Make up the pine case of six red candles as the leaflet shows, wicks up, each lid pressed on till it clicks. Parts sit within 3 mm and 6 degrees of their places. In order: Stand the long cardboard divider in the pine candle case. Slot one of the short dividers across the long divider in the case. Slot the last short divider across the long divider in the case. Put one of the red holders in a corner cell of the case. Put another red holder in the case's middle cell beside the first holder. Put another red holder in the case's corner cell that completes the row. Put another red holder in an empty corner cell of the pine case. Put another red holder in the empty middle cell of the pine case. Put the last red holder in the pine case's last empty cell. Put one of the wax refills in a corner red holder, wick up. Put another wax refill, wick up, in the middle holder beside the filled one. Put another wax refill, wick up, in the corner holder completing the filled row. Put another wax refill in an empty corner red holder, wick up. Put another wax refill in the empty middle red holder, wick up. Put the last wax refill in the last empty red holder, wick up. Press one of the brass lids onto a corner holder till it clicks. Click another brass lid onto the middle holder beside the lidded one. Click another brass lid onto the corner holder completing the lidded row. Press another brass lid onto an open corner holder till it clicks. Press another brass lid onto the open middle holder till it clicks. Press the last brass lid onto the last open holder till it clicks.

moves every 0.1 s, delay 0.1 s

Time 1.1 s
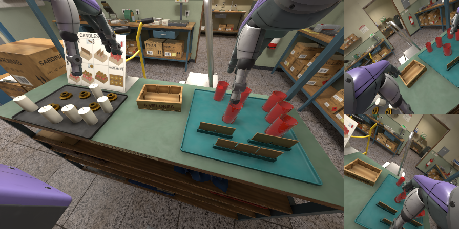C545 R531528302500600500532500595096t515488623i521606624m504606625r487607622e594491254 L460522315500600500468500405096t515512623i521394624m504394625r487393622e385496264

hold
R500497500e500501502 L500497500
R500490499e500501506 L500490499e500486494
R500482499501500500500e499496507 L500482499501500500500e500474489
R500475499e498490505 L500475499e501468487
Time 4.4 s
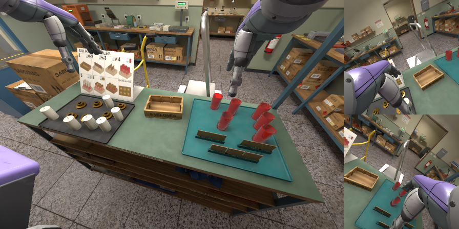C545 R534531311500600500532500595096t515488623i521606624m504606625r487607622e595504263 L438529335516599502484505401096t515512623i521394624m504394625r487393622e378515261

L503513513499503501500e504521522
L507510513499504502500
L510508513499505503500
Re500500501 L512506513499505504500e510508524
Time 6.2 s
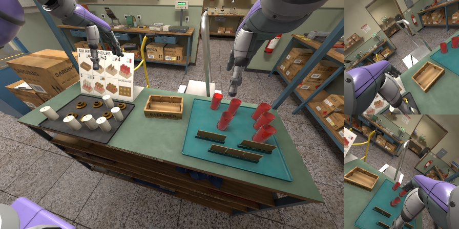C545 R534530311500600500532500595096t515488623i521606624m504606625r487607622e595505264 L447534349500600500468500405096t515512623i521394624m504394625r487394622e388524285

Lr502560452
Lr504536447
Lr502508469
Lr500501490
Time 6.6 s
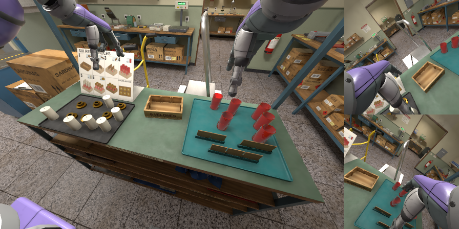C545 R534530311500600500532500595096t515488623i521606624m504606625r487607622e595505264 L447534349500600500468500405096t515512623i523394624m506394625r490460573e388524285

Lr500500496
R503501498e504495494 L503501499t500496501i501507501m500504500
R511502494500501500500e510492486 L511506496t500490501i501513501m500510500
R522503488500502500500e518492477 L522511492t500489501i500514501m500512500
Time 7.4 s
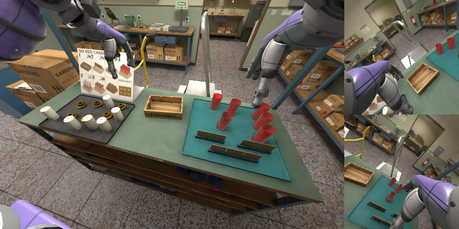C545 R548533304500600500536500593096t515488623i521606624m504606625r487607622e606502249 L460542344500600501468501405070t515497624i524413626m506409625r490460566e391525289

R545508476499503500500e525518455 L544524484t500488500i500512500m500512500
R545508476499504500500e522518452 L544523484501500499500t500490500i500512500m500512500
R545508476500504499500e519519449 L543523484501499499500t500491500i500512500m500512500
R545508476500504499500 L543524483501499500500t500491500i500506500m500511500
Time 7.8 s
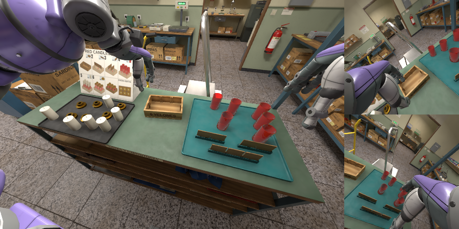C545 R567536293499600500541500591096t515488623i521606624m504606625r487607622e617510229 L479551337501600502469502405041t515482624i524428626m506425625r490460566e400527299

R545508476499504500500 L544524483t500491500i500504500m500505500
R544509476499503500500 L543524484501500500500t500497500m500504500
R546508476500504500500 L543524484t500497500
R545508476500504499500 L543523484501499499500t500495499i500504499m500504499r500500499e545510518
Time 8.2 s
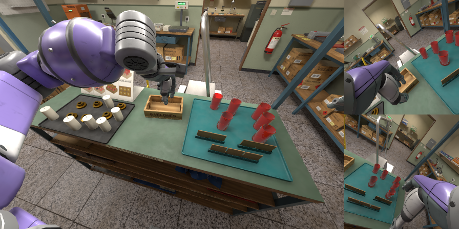C545 R587540282500600500546500589096t515488623i521606624m504606625r487607622e621519206 L498562330501600504470504405023t515473624i524435626m506434625r490460566e416532310

R545508476500504499500 L543523484t500499500i500501500m501501500e547510515
R545509475500504500500 L544524484t500499500e550512512
R544509476500503500500 L543524484501500500500i500498500m500499500e549514508
R544507477500503500500 L543523484r500500501e550514504
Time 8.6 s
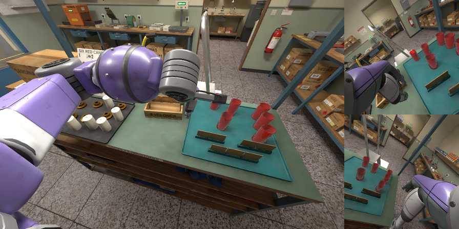C545 R609544271500600500551500586096t515488623i521606624m504606625r487607622e617527182 L520574322501600504471505404019t515471624i524437626m507436625r490460565e442538318

R541507479500504500500 L543524484501499500500e548514501
R535507481 L544524484501499499500e549514497
R526505486500502499500 L544523484e546514494
R516503491500502499500 L542524484501500499500e545514490
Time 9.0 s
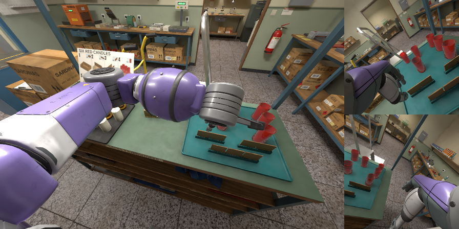C545 R624547263499600500554500584096t515488623i521606624m504606625r487607622e613530174 L536583316501600506472506404020t515471624i524436625m506436625r490460566e459543317

R508501496 L543524483e545513487
R503500499 L542523484501499499500e543512484
L539522486e538511483
L533521488501500499500
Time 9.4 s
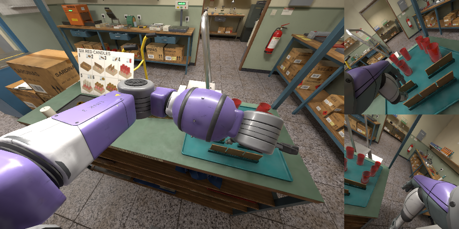C545 R628548260500600500556500583096t515488623i521606624m504606625r487607622e612531171 L555593309501600507473507404020t515471624i524436625m506436625r490460566e478548312

L521517492
L511513496501500499500
L504507499
L501503500
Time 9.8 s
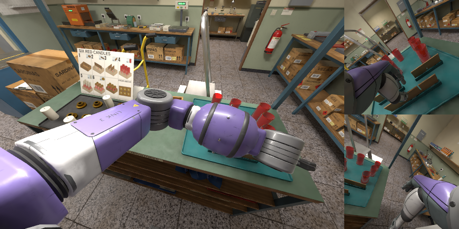C545 R628548260500600500556500583096t515488623i521606624m504606625r487607622e612531171 L565601305502600508473509404020t515471624i524436625m506436625r490460566e488553306

hold
L500500500
hold
hold
L501507500
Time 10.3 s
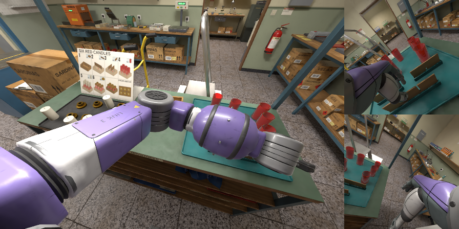C545 R628548260500600500556500583096t515488623i521606624m504606625r487607622e612531171 L566601305502600508473509404020t515471624i524436625m506436625r490460566e488553306

L502514501
L501517501e500513495
L500517500e498517494
L500514500e499514495
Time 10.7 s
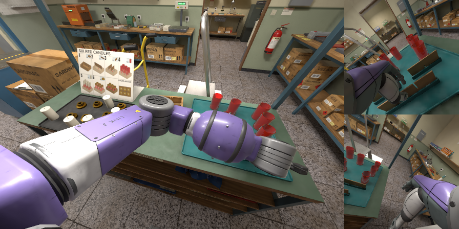C545 R628548260500600500556500583096t515488623i521606624m504606625r487607622e612531171 L566608305502600508473509404020t515471624i524436625m506436625r490460566e487558304

L500509500
L500504500
hold
L500501500
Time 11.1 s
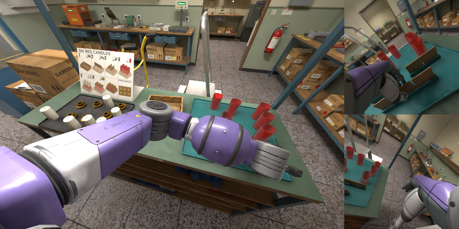C545 R628548260500600500556500583096t515488623i521606624m504606625r487607622e612531171 L566610305502600508473509404020t515471624i524436625m506436625r490460566e487560304

hold
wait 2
Lt500495500i500504500m500504500
hold
Lt500495500i500505500m500504500
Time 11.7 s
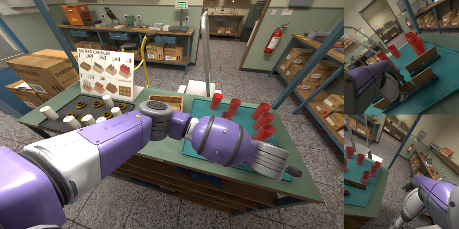C545 R628548260500600500556500583096t515488623i521606624m504606625r487607622e612531171 L566610305502600508473509404016t515469624i524437625m506438625r490460566e487560304

Lt500496500i500505500m500504500
Lt500496500i500505500m500504500
Lt500496500i500505500m500504500
Lt500496500i500505500m500505500
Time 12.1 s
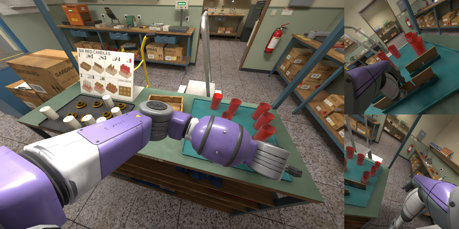C545 R628548260500600500556500583096t515488623i521606624m504606625r487607622e612531171 L566610305503600508473509404004t515463624i524444625m506443625r490460566e487560304

Lt500496500i500505500m500504500
Li500505500m500505500
Lt500495498i499502499m500501499r500500499
L500500500500500501500t501486495i498506497m500504497r500500497
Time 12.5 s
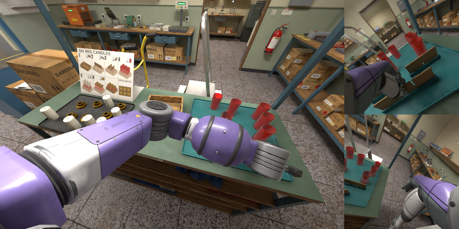C545 R628548260500600500556500583096t515488623i521606624m504606625r487607622e612531171 L566610305503600508473509404000t515462625i525447626m506447626r490460566e487560304

Lt502478490i497509495m499508495
L500500500t503478490i497511495m499509495r500500497
Lt503478491m499510495r500500497
L500495500t503479491i497512495
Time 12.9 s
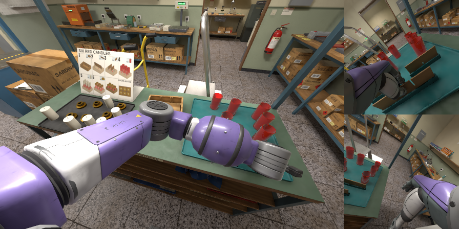C545 R628548260500600500556500583096t515488623i521606624m504606625r487607622e612531171 L566610305502600508473509404000t515459624i523447625m505446625r490460562e487560304

L500486500r500500497
L500475500r500500497
L500463501
L495457505r500499497e498472511
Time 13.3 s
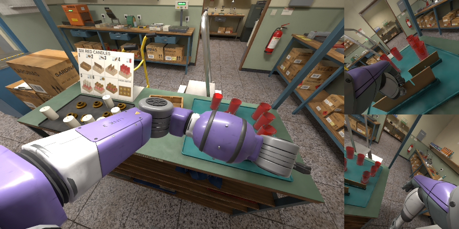C545 R628548260500600500556500583096t515488623i521606624m504606625r487607622e612531171 L566600305502600508473509404000t515459624i523447625m505447625r490460559e488556305

L487458512500499500500e490465517
L478465522500498500500e479472518
L471476529500498500500r500499499e469484517
L466485534500498500500e462490515
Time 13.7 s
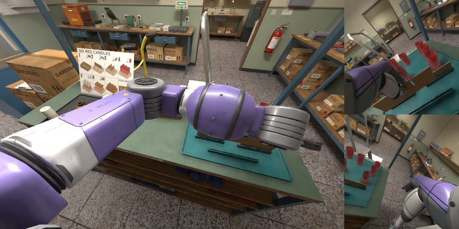C545 R628548260500600500556500583096t515488623i521606624m504606625r487607622e612531172 L559586312502600509475509404000t515459624i523447625m505447625r490459557e483546311

L463492537500498500500e458495513
L463496537500498500500t502479491r500499499e458496511
L463500536499497501500e458497508
L463502536e459498504
